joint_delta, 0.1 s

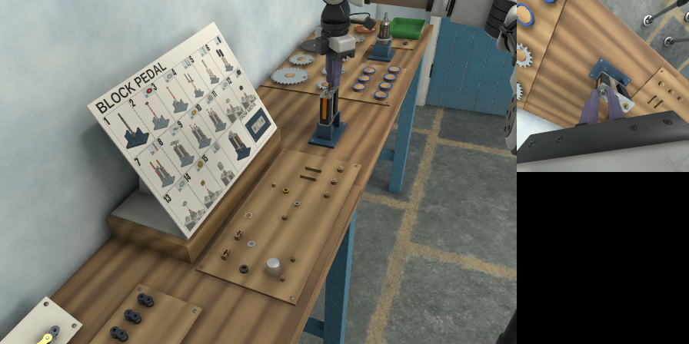R joints 85 94 -86 90 93 -95 137, 668 -356 144, 0 0 -100, -75 66 0, 16. Torso joints 688. Camera 354 624 643, 39 -69 -61, -89 -45 -7

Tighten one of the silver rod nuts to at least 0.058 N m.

R500499503501499498235500 T499
